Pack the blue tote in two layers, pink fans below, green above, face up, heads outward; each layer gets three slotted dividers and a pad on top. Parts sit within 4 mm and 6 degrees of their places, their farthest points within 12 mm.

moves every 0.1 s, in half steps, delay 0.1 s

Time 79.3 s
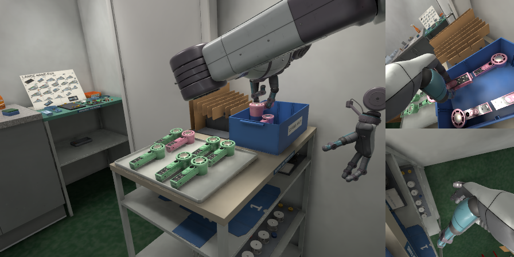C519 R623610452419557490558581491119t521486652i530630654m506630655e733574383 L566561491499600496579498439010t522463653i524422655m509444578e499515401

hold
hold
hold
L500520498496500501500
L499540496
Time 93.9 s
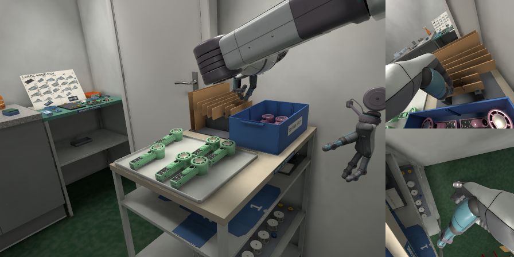C519 R623610452419557490558581491119t521486652i530630654m506630655e733574383 L553562537492599509588511454000t522452652i525433653m508445591e514510424

L483498508t499504501i499496501m500500502
hold
hold
L502502500500500500500
hold
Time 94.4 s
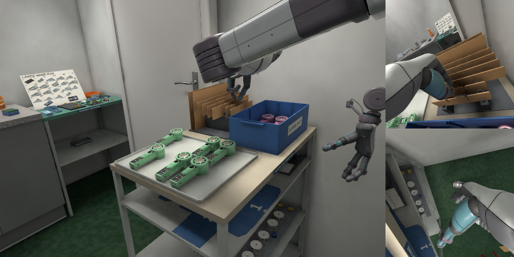C519 R623610452419557490558581491119t521486652i530630654m506630655e734574383 L548562539490599510589514456000t521454653i524429655m508446593e514509424

hold
L502514501
L505528503498500500500
L503534503
L500526502
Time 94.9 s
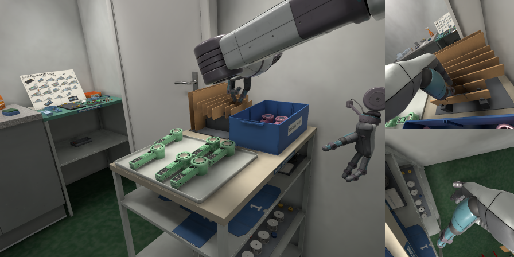C519 R623610452419557490558581491119t521486652i530630654m506630655e734574383 L548565539490599509589513456000t521455653i524429655m508446593e515511425

L500516500
hold
hold
hold
Lt500499500i500501500
